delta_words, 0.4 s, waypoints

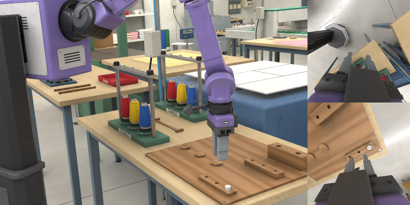R 163 434 1067, -1 100 1, 16 1 -99, 29. L -474 174 1759, 0 100 0, 36 0 93, 41. Base. Camera 534, -1 25 97, 100 6 0

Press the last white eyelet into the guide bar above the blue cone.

R right 9 down 56 near 41 cw 3 L right 0 tipaway 0 B500500500
